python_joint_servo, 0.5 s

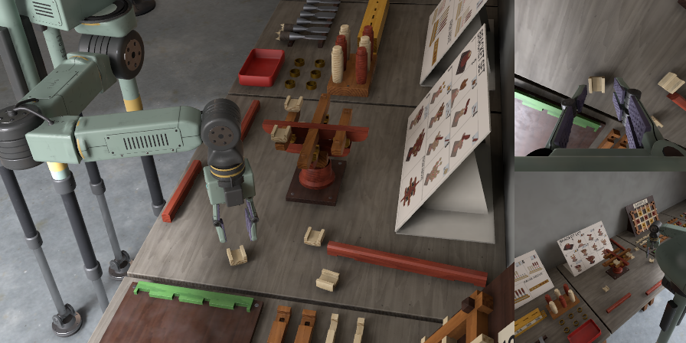R joints 79 94 -87 112 -85 92 -102, 649 -176 76, 0 0 -100, 71 71 0, 44. Torso joints 586. Base. Camera 1242 -910 939, -46 64 -61, 84 53 -8
arm.servo_j([1.379, 1.632, -1.513, 1.957, -1.487, 1.600, -1.774])
arm.gripper.move(0.044)
torso.move(0.586)
base.move(0.000, 0.000, 0.000)

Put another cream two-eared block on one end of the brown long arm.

arm.servo_j([1.391, 1.615, -1.541, 1.949, -1.521, 1.579, -1.819])
